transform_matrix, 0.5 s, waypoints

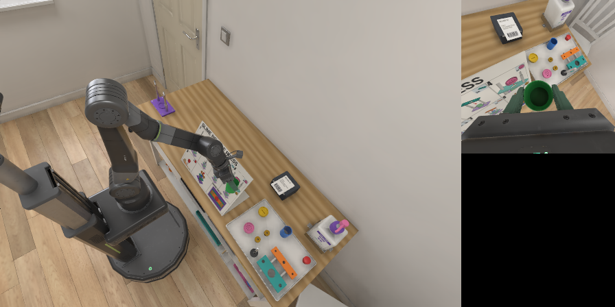R 428 -278 1056, 27 -46 -84, -48 -83 30, 55. Base. Camera 73 -548 1928, 42 38 -83, 78 -61 11
matrix: 0.838 -0.475 0.268 0.428 -0.321 -0.826 -0.463 -0.278 0.442 0.302 -0.845 1.056; gripper: 0.055
base: 0.000 0.000 0.000

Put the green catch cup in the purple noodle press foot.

matrix: 0.903 -0.268 0.336 0.411 -0.130 -0.915 -0.381 -0.117 0.410 0.301 -0.861 1.061; gripper: 0.049
